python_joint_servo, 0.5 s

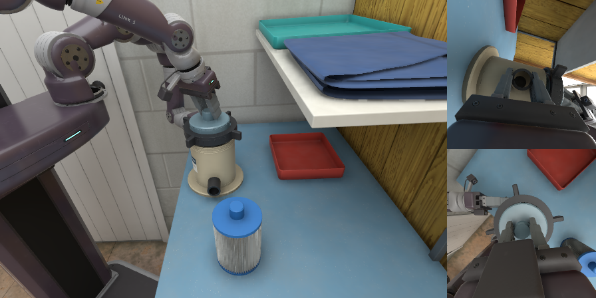R joints -55 42 25 53 13 40 -31, 376 318 1053, 8 36 -93, 98 -21 1, 35. L joints 75 70 30 86 -98 -85 -93, 343 395 920, 92 -39 -7, 9 4 99, 38. Torso joints 795. Base. Camera 671 -225 1333, -36 75 -55, 92 40 -6
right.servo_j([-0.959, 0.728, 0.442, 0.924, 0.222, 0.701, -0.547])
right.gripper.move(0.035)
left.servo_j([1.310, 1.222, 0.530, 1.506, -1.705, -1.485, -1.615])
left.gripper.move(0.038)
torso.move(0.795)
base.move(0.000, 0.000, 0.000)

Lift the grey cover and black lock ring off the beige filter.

right.servo_j([-0.946, 0.668, 0.450, 0.963, 0.221, 0.715, -0.548])
right.gripper.move(0.025)
left.servo_j([1.312, 1.234, 0.530, 1.497, -1.708, -1.493, -1.612])
left.gripper.move(0.061)
